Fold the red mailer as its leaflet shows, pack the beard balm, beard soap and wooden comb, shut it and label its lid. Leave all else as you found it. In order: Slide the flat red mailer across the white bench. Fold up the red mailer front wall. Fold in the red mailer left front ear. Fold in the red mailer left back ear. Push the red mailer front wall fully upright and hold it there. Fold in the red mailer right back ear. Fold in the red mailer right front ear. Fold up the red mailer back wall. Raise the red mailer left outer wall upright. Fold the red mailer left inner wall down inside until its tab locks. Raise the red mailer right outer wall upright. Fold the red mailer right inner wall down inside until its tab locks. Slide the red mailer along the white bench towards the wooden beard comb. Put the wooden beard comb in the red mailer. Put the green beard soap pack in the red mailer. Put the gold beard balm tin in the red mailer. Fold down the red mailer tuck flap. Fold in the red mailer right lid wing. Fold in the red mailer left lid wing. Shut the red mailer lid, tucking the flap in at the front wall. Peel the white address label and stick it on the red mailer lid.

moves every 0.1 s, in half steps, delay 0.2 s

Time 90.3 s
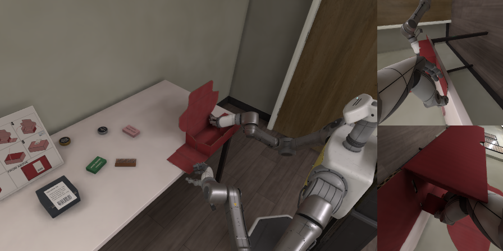C539 R557730555445533576420502441000t517542633i524555634m509555635r489555632e675759537 L529736449429550550442500418052t513483634i525415636m506415635r489415632e580724325

Rt506541476 L500500502
Rt506541476
Rt506541476 L502510500
Rt506541476 L504526497503500504500
Rt506541476 L505546495505500505500e534534497
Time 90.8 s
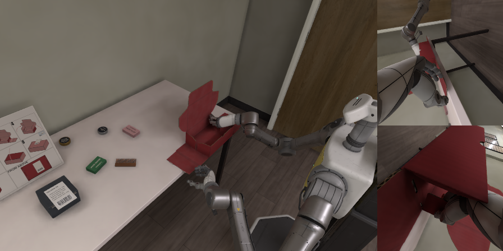C539 R557730555445533576420502441000t517542633i524555634m509555635r489555632e675759537 L530737447428547551442500419052t513483634i525415636m506415635r489415632e583725323

Rt506541476 L503564495505500507500e540542499
Rt506541476 L492566503505500507500e528538508
Rt506541476 L475554520505500507500e504532522
Rt506541476 L464534530503500506500e485524531
Rt506541476 L464514530501500504500
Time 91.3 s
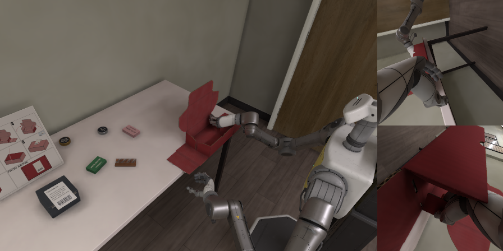C539 R557730555445533576420502441000t517542633i524555634m509555635r489555632e675759537 L530750447426541553442500419052t513483634i525415636m506415635r489415632e590733323

Rt506541476 L475492520500500502500
Rt506541476 L489468510
Rt506541476 L499444504500502498500
Rt506541476 L503424506499508494500
Rt506541476 L504412512498514488500e439402486
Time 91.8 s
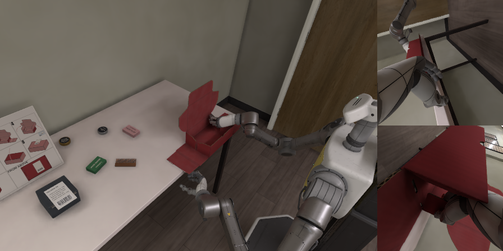C539 R557730555445533576420502441000t517542633i524555634m509555635r489555632e675759537 L522751452425537554442500419052t513483634i525415636m506415635r489415632e585735329

Rt506541476 L507412521497520480500r499500500e430378491
Rt506541476 L511418533498522474500r499499500
Rt506541476 L511422541497524472500
Rt506541476 L514430548497524470500
Rt506541476 L520436558499524468500
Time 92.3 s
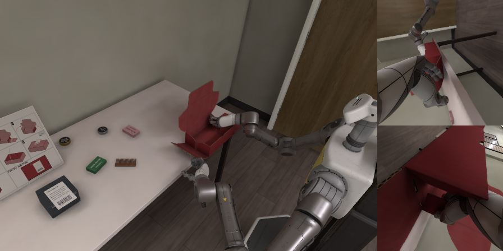C539 R557730555445533576420502441000t517542634i524555634m509555635r489554632e675759537 L524730457438548563432507427052t513483634i525415636m506415635r489415631e570710328

Rt506541476 L521446567501524467500
Rt506542476 L521456578501524467500
Rt506542476 L518466584501522467500
Rt506541476 L516476589501520469500
Rt506541476 L514486571502514477500
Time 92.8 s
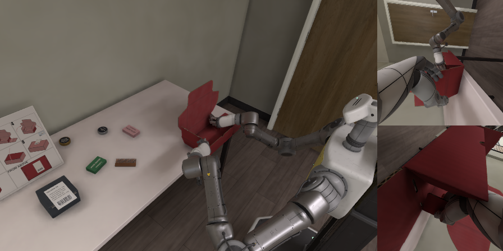C539 R557730555445533577419502441000t517542634i524555634m509555635r489554632e674759537 L530715473469561573422528444051t513483634i525415636m507416635r488415631e555706345

Rt506541476 L508494535502506489500
Rt506542476
Rt506542476 L500500500500500500500m500499500
Rt506542476
Rt506541476
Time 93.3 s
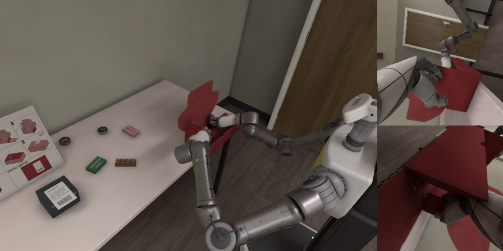C539 R557730555445533577419502441000t517542634i524555634m509555635r489554632e674759537 L533712487488564576423542453051t513483634i525415636m506416635r488414631e549711362

Rt506541476
Rt506541476
Rt506541476
Rt506542476
Rt506542476
Rt506541476
Rt506541476
Rt506541476 L501502506500502498500
Rt506542476 L502500526500510490500
Rt506542476 L504500548499518480500e483512570
Rt506541476 L509514555498518474500e488516573
Rt506541476 L514528548496510476500i500499500
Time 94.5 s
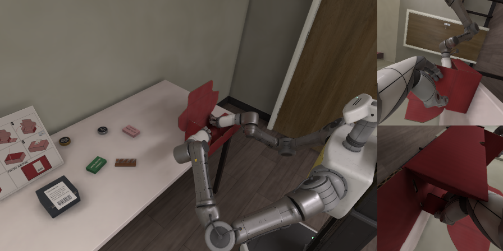C539 R557730555445533577419503441000t517542634i524555634m509555635r489554632e674759537 L534712489493564577423545455052t513483634i525415636m507415635r488414631e549713365

Rt506541476 L512538539492502487500
Rt506542476 L509540531486494498500i500498499
Rt506542476 L506532523479486509500
Rt506541476 L504520513476482516500
Rt506541476 L504514512477482520500
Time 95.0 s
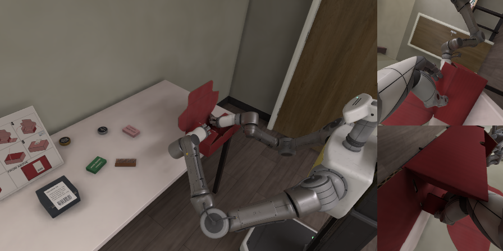C539 R557730555445533577419502441000t517542634i524555634m509555635r489554632e674759537 L537719499509568572427554458052t513483634i525415635m507415635r488414631e547716378

Rt506541476 L500516512478482524500t500498500i500501501m500502500r500502500
Rt506541476 L498514512481484519500t501497500i500505501m500504500r500504500e488458500
Rt506541476 L500510510484488515500t500496500i500503501m500501500r500505500
Rt506541476 L499510508486490512500t500493499i500504500m500500499
Rt506541476 L497514509486490512500t500494499
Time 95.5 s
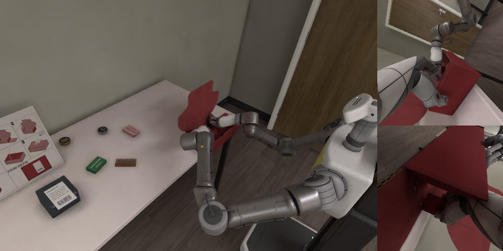C539 R557730555445533577419502441000t517542634i524555634m509555635r489554632e674759537 L536724502487580558428533439052t513482634i525413635m507416635r488415631e543704377

Rt506541476 L496520511482488513500t500494499i500505499m500502500r500502500
Rt506541476 L492522515476484514500t500496499i500505499r500503500
Rt506541476 L489524518474484512500t500497500i500505500m500503501
Rt506541476 L488522516472486513500t500497500i500504500m500502500r500502500
Rt506541476 L488520512473486510500t500497500i500504500m500502500r500502500
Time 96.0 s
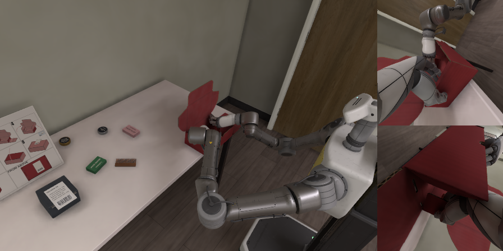C539 R557730555445533577419502441000t517542634i524555634m509555635r489554632e674759537 L534728504471587540434512426040t515474633i525417635m506418635r488421631e541699382

Rt506541476 L489518508475488510500t500497500i500504500m500503500r500502500
Rt506541476 L490518504483492505500t500496500i500505500r500502500
Rt506541476 L494518501492496499500t500497500m500503500r500503500
Rt506541476 L496520499496498499500t500497500i500504500m500503500r500503500
Rt506541476 L496518499496500499500t500497500i500504500m500503500r500503500
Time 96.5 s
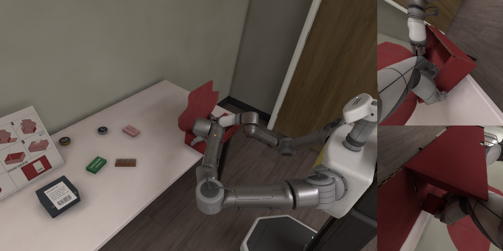C539 R557730555445533577419502441000t517542633i524555634m509555635r489554632e674759537 L531734505460590516442489419032t515470633i525422635m506422635r488424631e540695392

Rt506541476 Lt500497500m500503500r500503500
Rt506541476 Lt500497499i500504499m500503499r500503500
R500500502500500500500t506541476 L500500502t500497499i500504499m500503499r500503500
Rt506541476 Lt500497499i500505499
Rt506541476 Lt500496499m500502500
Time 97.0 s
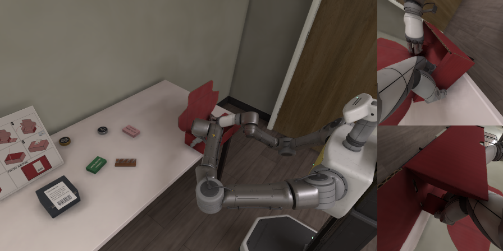C539 R557730555445533577419502441000t517542633i524555634m509555635r489554632e674759537 L530737505461591514443488419024t516466633i525425635m506426635r488429631e540696393

Rt506541476r500492496 Lt500494499m500502500
Rt506541476 Lt500493499i500504500m500502500
Rt506541476 Lt500492498i499505499m500503499r500501500
Rt506541476 Lt500490497i499506499m500504499r500502500
Rt506541476 Lt500489497i499506499m500504499r500502500
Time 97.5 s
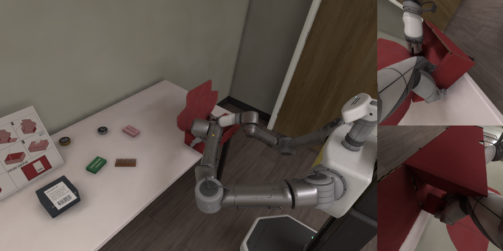C539 R557729555445534576420503441000t517542633i524555634m509555635r489555632e674758537 L530737505461591513443487419020t516465633i525428635m506429635r488431631e540696393

Rt506541476 Lt500488497
Rt506541476 Lt500487496i500505499m500503500r500501500
Rt506541476 Lt501486495i500506498m500504499r500502500
Rt506541476 Lt501485495i500507498
Rt506541476 Lt501484495i499508498m500504499r500502500
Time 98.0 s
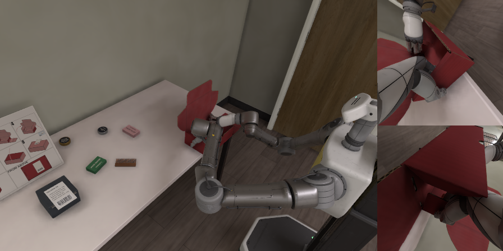C539 R557729555445534576420503441000t517542633i524555634m509555635r489555632e674758537 L530737505461591513443487419015t517462633i524431635m506432634r488433631e540695393

Rt506541476 Lt500484494
Rt506541476 Lt501483494i499507498m500504499
Rt506541476 Lt501482493i499507498m500504499r500502500
Rt506541476 Lt500481493i499507498m500504499
Rt506541476 Lt500480492i499507498m500504499r500502500
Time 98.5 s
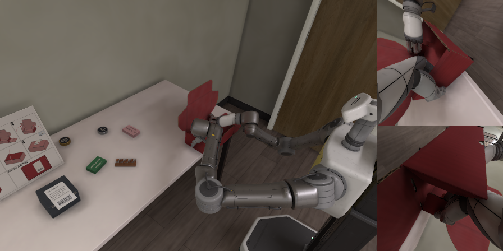C539 R557729555445534576419503441000t517542633i524555634m509555635r489555632e675758537 L530737504461591513443487419008t517459632i524436634m507435634r488435632e540695393

R500508498t506541476 L504500501t500479492m499504499
R498520500t506541476 L502504502500500500500t501478490i499508497m499505498r500502500
R498524500502502502500t506541476 L500504502t501477490i499510497m499506498r500505498
Rt506541476 L500504500t501476489m500507497r500506498
R496524503t506541476 L498504500500500500500t501475489i499511496
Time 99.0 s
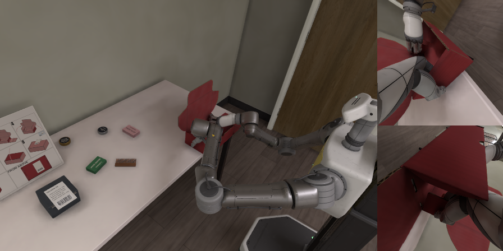C539 R557730555445533576419502441000t517542634i524555634m509555635r489554632e675758537 L529737504461591513443487419005t517458632i524437634m506436634r488436632e540696393

Rt506542476 L498504498502500500500t501474488i499512495m500508497
Rt506542476r500493497 L495504497t501473487i499513495
Rt506542476 L495504497502500500500t501472487i498514495m500509497r501507497
Rt506542476 L495504497t501471486m500510496
Rt506542476 Lt501470486i498516494
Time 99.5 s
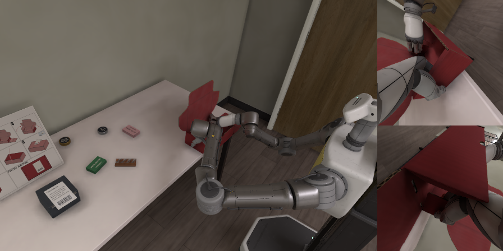C539 R558730555445533577419503441000t517542634i524555634m509555635r489554632e675758537 L529737504461591515442488419004t518457632i525437634m506436634r488437632e540696392

Rt506542476 Lt501470485i498517493m499511495
Rt506542476 Lt501469484i498518493m499512495
Rt506542476 Lt501468483
Rt506542476 Lt501467482i498519492r500508497
Rt506542476 Lt501466482i497519492m499513494
Rt506542476 L495506497506502501500t501466481
Rt506542476 L495506493518506501500t501465480i496520491r500509496
Rt506542476 L495508493527510502500t502464480
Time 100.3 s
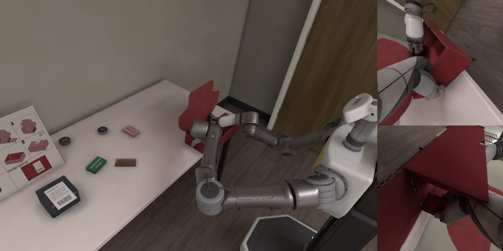C539 R558730555445533577419503441000t517542634i524555634m509555635r488554632e674758537 L529736504461591516442489419003t518456632i526437635m507436635r489437632e540696392

Rt506542476 L493508493529512501500t501464480m499514493
Rt506542476 L493508493529512501500t501465480
Rt506542476 L493510493529512501500t501465480
Rt506542476 L493512495523510502500t501466481i495521491
Rt506542476 L494518499513504504500t501466481m498515492
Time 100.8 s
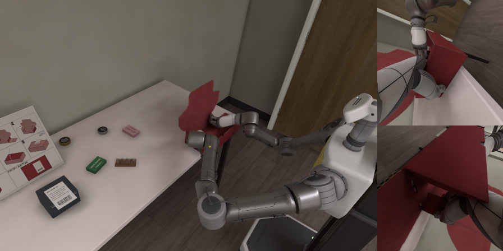C539 R558730555445533577419503441000t517542634i524555634m509555635r488554632e675758537 L529737504464583542433508426002t518455632i527436635m507436635r489436632e542703382

Rt506542476 L492524499507502507500t501466481
Rt506542476 L492530501505502507500t505464479i495522489m499513493r500509497
Rt506541476 L492534503502496512500t504465479
Rt506541476 L497536505495488521500t504465479i493522490
Rt506542476 L497538505491488522500t504465480i491521491
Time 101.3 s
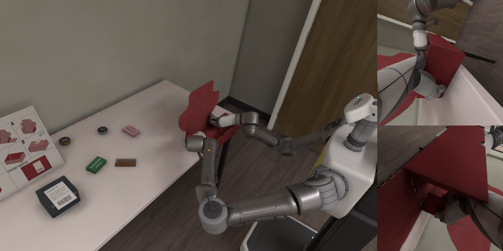C539 R558730555445533577419503441000t517542634i524555634m509555635r488554632e674758537 L529737504463581546433511427002t518455632i530437635m507436635r489435633e543705379

Rt506542476 L495538505495492517500t504465480r499511496
Rt506542476 L492534503t504465480i496523490
Rt506542476 Lt505464479i495522490
Rt506542476 Lt505464479
Rt506542476 L492534503501498508500t503470485i496518493m499511495r501509496
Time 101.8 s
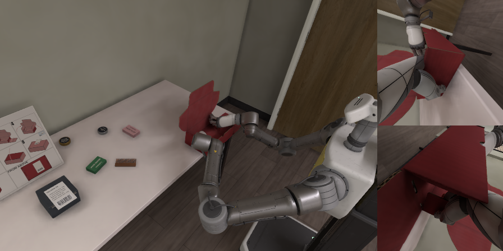C539 R558730555446533577419503441000t517542634i524555634m509555635r488554632e674758537 L529737504453579540437502422003t518455632i527437634m507436635r488436633e543707380

Rt506542476 L491532508502498512500t502477490i496514495m499509496r501508497
Rt506542476 L491530510505496515500t501485494i497510497m499507497r500507497
Rt506542476 L491526510507496519500t501488496i498507498m499505498r500506498
Rt506542476 L490526512507496519500t500490497i499506498r500505498
Rt506542476 L490528512507496517500t500492498i499504499m499503499
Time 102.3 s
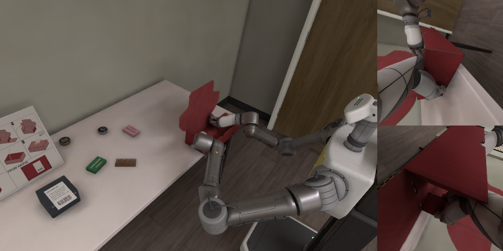C539 R558730555446533577419503442000t517542634i524555634m509554635r488554632e674758537 L529737504450577540438500421004t517457632i525437634m507436635r489437632e544708380

Rt506542476 L489528510507496515500t500492498i499503499
Rt506542476 L489528510507496515500t500493498r500503499
Rt506542476 L489528508507498515500t500493498i500501500m500501500
Rt506542476 Lt500493498
Rt506542476 Lt500493498
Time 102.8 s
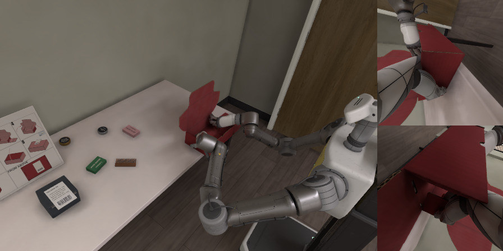C539 R558730555446533577419503442000t517542634i524555634m509554635r488554632e674759537 L529737505444573539441497420006t517460634i524439634m506438635r489438632e545711382

Rt506542476 Lt500494498
Rt506542476 Lt500494498
Rt506542476 Lt500494498
Rt506542476
Rt506542476 L488528504503500506500t502483494i499505498m500503498r500503499
Rt506542476 L490528504502502502500t504469486i498513494m500508496r500505498
R501520506500496500500t506542476 L490526504502502500500t506458477i497520491m500511495r500507497
R512514510496488499500t506542476 L490526504499502496500t506459477
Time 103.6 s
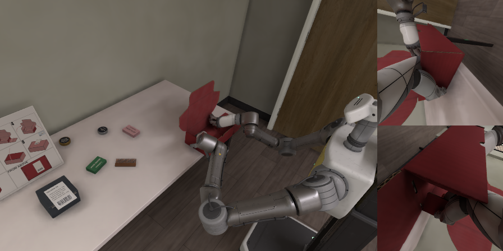C539 R558730555446533577419503442000t517542634i524555634m509554635r488554632e674759537 L529737505444573539440497420006t517461634i524439634m506438634r489439632e545711382

R518508511493482495500t502523491i498489495m498494497r500497498 L490524502499504496500t506459477i500519491
R516504512493476493500t500499500i500499500m500499500r500499500 Lt506459477r500505498
R510500511493478493500i500501500m500500499r500499500 Lt506459477
Rm500501500r500501500 Lt506459477
R508492497496496499500t500502499i500502500 Lt506459477
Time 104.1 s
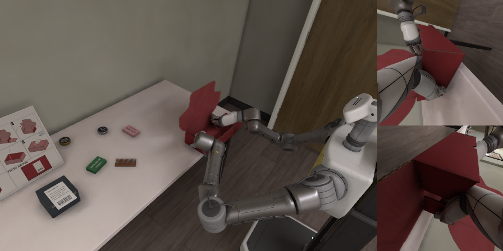C539 R560730556438538568427503432000t517540634i524555635m509555635r488555631e680754546 L529738506447576539438498421003t517460633i518441633m506440634r489440631e544709382

R518474487496496499500t500501499i500502500m500501500r500501499 Lt506459477
R531450477493494497500t500497499i500505500m501505499r500504499 Lt506459477
R544430471491492495500t499493500i500509501m500513500r501510499e497470529 Lt506459477
R560438472489494494500t498490500i501512501m498512500 L496524501t506459477
R580466479489498492500t498490500i500513500m499512500r501511500 Lt506459477
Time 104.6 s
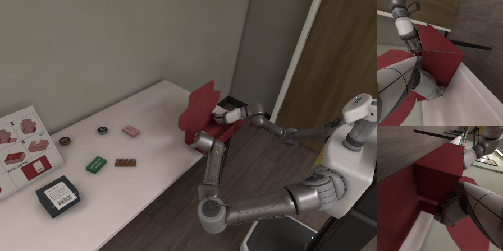C539 R563726554434542563432502427003t517538634i524557634m509558635r488557631e682750552 L528738506447575540438498422003t517459633i519440633m506440634r489440631e544709381

R593492497490500489500t498490500i500513500m498510500r500512500 Lt506459477
R595506521492502491500t498490500i500512500m499511500r500513500 Lt506459477
R594512539492504491500t498490500i500511500m499511500r500513500e594496517 Lt506459477
R591516548493504493500i500507500m499507500e601496510 Lt506459477
R584530545497502496500t500497500e610504494 Lt506459477
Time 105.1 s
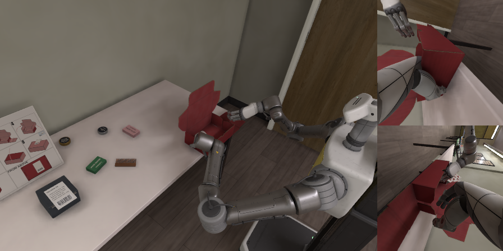C539 R584715550435551557434500425035t514525634i525576635m508576635r489574631e695745559 L528738506448575540438498422003t517459633i519441633m506440634r489440631e544709382

R579552536502500502500e623514474 Lt506459477
R574566529507498505500e658476486 Lt506459477
R571570525507498507500e664454487 Lt506459477
R564562520507498507500e629470469 Lt506459477
R551550516505498505500e589490461 Lt506459477
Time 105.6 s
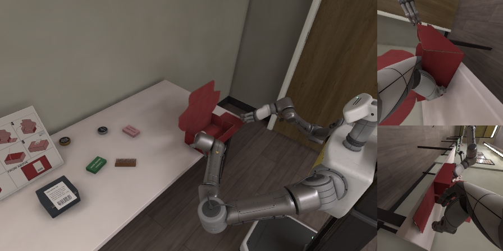C539 R609726561436552557434500425051t513517634i525584635m506584635r489585631e729744557 L528738506448575540438498422003t517459633i519441633m506440634r489440631e544709382

R532532511505498503500e552496471 Lt506459477
R513514506 Lt506459477
Lt506459477
Lt506459477
Lt506459477
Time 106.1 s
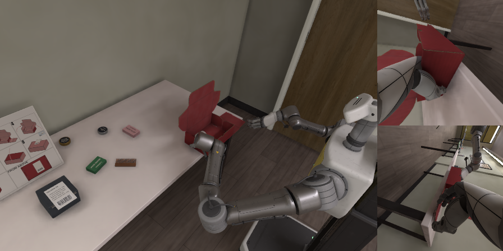C539 R621737565433546557435500424051t513517634i525584635m506585635r489585631e751740550 L528738506447575539438498422003t517459633i519441633m506440634r489440631e544709382

Lt506459477
Lt506459477
R498502498 Lt506459477
Lt506459477
Lt506459477
Lt506459477
Lt506459477
R498502498 Lt506459477
R503516495500500502500 Lt506459477
R507536495503502504500 Lt506459477
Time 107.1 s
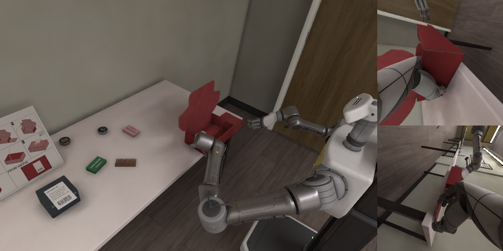C539 R621737565433547558435500424051t513517634i525584635m506585635r489585631e751740550 L528738506447575539438498421003t517459633i519441633m506440634r489440631e544709382

R509556494505502505500 Lt506459477
R504566497507502507500 Lt506459477
R485562510507502507500 Lt506459477
R469546523505500505500 Lt506459477
R464524528505500503500e469514507 Lt506459477
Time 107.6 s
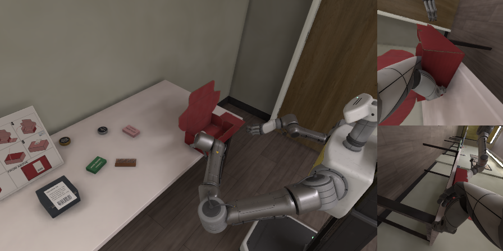C539 R622750564432541560434500425051t513517634i525584635m506585635r489585631e754746541 L528738506447575539438498421003t517459633i519441633m506440634r489440631e544709382

R468504526502500502500e470508513 Lt506459477
R480480515500500502500e481498517 Lt506459477
R495458505e492486524 Lt506459477
R498432498496494499500e495464543 Lt506459477
R493416495491490497500 Lt506459477
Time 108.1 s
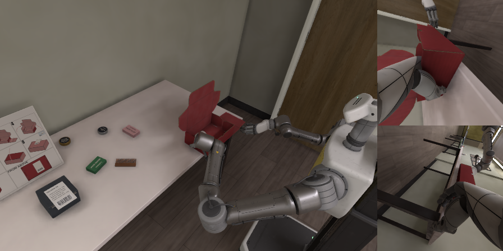C539 R614753570430537561434500425051t513517634i525584635m506585635r489585631e748749542 L528738506447575539438498422003t517460633i519441633m506440634r489440631e544709382

R484412490485484494500 Lt506459477
R478416487480478491500 Lt506459477
R469420483476476492500r499501501e472388590 Lt506459477
R462428478472476490500e457404574 Lt506459477r500503499
R453436471470474491500e441426560 Lt506459477r500503499
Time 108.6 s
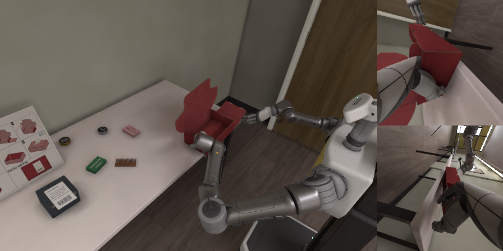C539 R610730567425548546444493417051t513517634i525584635m506585635r489584631e745731560 L528738506447575540438499422003t517459633i518440633m506440633r489443630e544709381

R444442469468476493500r500502500 Lt505460477
R436452466468478493500r500503500 Lt505460477
R427462463468478493500r500504500 L498522498496498499500t505460477
R421472462469478495500 Lt505460478
R421480464471482497500r499505500 Lt505460478r500502500
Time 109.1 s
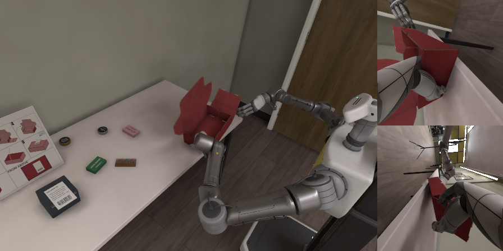C539 R596715558423562514462472412051t513517634i525584635m506585635r489583631e728715575 L528738506447574541438499422003t517459633i518439633m506440634r489445629e544710381

R447490476483490497500 Lt505460478r500501500
Rr499500500 Lt505461477
Rr500498500 L497522494t505461477r500497501
Rm499502501 Lt505461478
R498504500500500498500r501498500 Lt505461478r500499500
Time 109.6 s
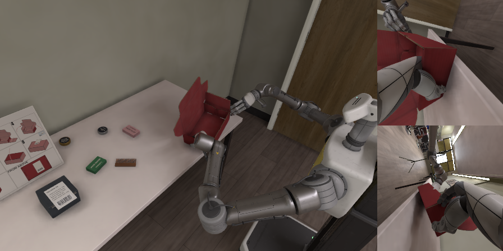C539 R584711552424564495471458414051t513517634i525584635m507584635r488587631e709718577 L528738506447575541439500421003t517458633i517438634m506439634r489446629e544710381

R503502504501494496500 L497522496494502501500t505461478r500502499
R509502507505490491500 L497522496491504506500t505461478r500503499
R514504510507490491500 L498522498487506508500t505461478
R518506513507492493500 L500522500483508509500t505461478r500500501
R520508513508492497500 L500522502479508509500t505461478r500498501
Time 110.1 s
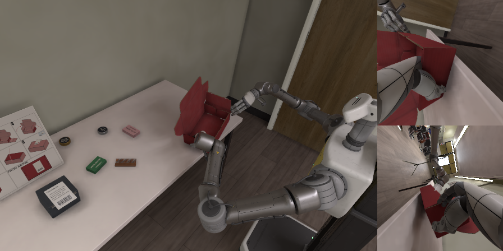C539 R585712553426567492475461411051t513517634i525584635m506584635r489585631e707716578 L528738507446574540437496422003t517458633i517438634m506439634r489446629e544709382

R520510513508494501500m500502500 L500524502479510509500t505461477r500496501
R520512513507496503500 L500524502479510509500t505461477r500496501
R518512513505498505500r500501500 L500526502481510509500t505461477r500500499
R516512512505498505500m500499500 L500526502483510509500t505461477r500504498
R513512508505500505500r500502500 L500526500487510508500t505460477m500510495
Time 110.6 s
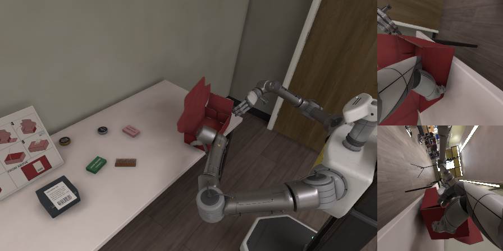C539 R591714557427567492480467408052t513517634i525584635m506586635r489584631e711716578 L529738507441575531434478428003t517458633i517438633m506439634r489442631e542703388

R509512505503500504500r500501500 L500526500491510506500t505460477
R506510501499500504500 L500526500492508503500t505460477
R502506502 L500526498t505460477
Lt505460477
Lt505460477
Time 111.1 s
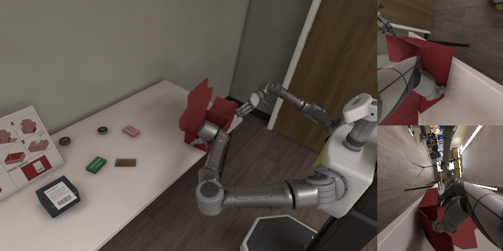C539 R594717558424564493482467407051t513517634i525584635m506585635r489586631e716719576 L529738508438574526434468432003t517459633i518439633m505440633r489446629e541699393

Lt505460477
R500502500502502500500 Lt505460477
R506508509504502501500t500499501 Lt505460477
R511516520506504501500 Lt505460477
R520524533509508503500 Lt505460477
R527530540513512506500e545500491 Lt505460477
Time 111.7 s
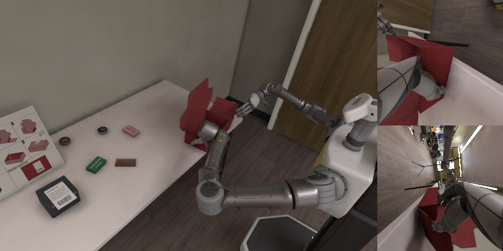C539 R594718559423564494481468407051t513517634i525584635m506585635r489586631e717719576 L529738508438574526434468432003t517459633i518439633m505440633r489446629e541699394

R533534541519514507500 Lt505460477
R532534537521518507500t500501499 Lt504469485i504516493m500507497
R533532527522520509500 Lt501489496i502505498m500502499
R533528519524522508500 L497524496t500501500i499500500m500499500
R531528519524522508500 L497512496500500500500i499499500r500499500
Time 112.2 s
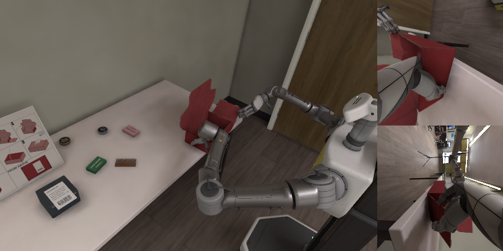C539 R601725570421560509473478406052t513516635i525584635m506585635r489586631e730720573 L529738508438574527433468433003t517459633i518439633m505440633r489446629e541699394

R528532522520520511500 L496500499504494499500m500498501r500498500
R524530520516516510500 L492492501512486496500t500499499i499498500m500498500
R517524516511510506500 L492490501518478497500t500502499i500495501m500496500r500494501
R510512509507506503500 L494490501520474499500t499504500i500493501m501496500r500494501
R504504501 L496494503521474503500t499504500i500496501
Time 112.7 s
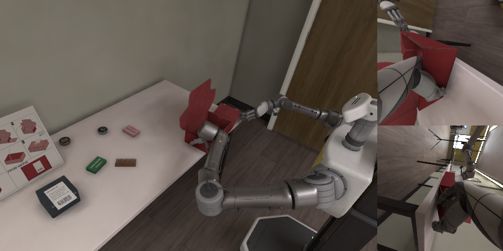C539 R610734578420548537455494411051t513517634i525584635m506585635r489586631e745723566 L529738509439574526436472429008t517462634i518437633m505439633r489445629e541701393

L496500503519476507500t499504501i502497501m501498501r500494501
L497502505520476509500t500502501i507496502m501499502r500498502
L496508503518480513500i506500501m501502501r500502502
L498514500515486518500i504502501m501504501r500498501
L498518498508494515500i501505500m500505500
